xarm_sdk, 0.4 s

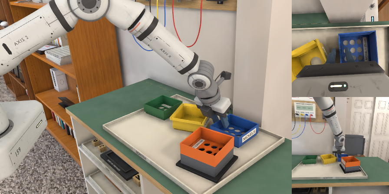R 773 171 38, 33 29 -90, 67 -74 0, 30. Camera 596 -684 537, -7 91 -41, 100 4 -9
arm.set_servo_cartesian([772.7, 171.4, 38.1, 179.7, -26.3, 42.4])
arm.set_gripper_position(232)

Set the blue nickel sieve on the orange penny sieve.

arm.set_servo_cartesian([773.7, 172.0, 36.1, 179.7, -26.4, 42.4])
arm.set_gripper_position(0)
